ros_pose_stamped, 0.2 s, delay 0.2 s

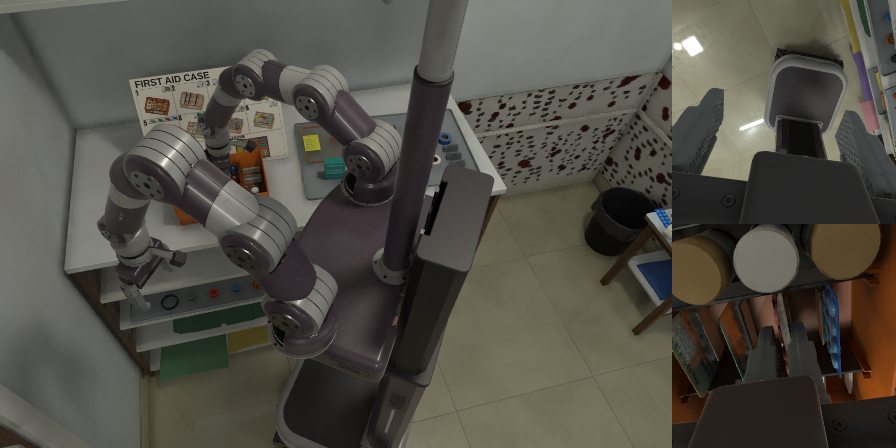R 520 -272 56, 0 0 -100, 57 -82 0, 12. L 419 179 212, 0 0 -100, 0 -100 0, 94. Base. Camera -130 559 1168, 20 -57 -80, -93 -36 2
right_pose: {position: {x: 0.5196, y: -0.2722, z: 0.0562}, orientation: {x: 0.954, y: 0.300, z: 0.001, w: 0.002}}
right_gripper: {position: 0.0120}
left_pose: {position: {x: 0.4194, y: 0.1794, z: 0.2119}, orientation: {x: -1.000, y: 0.000, z: 0.001, w: 0.001}}
left_gripper: {position: 0.0940}
base: {forward: 0.0000, left: 0.0000, turn_left: 0.000}

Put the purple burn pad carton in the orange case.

right_pose: {position: {x: 0.5198, y: -0.2726, z: 0.0908}, orientation: {x: 0.954, y: 0.300, z: 0.002, w: 0.003}}
right_gripper: {position: 0.0118}
left_pose: {position: {x: 0.4196, y: 0.1793, z: 0.2118}, orientation: {x: -1.000, y: 0.000, z: 0.001, w: 0.001}}
base: {forward: 0.0001, left: 0.0000, turn_left: 0.000}
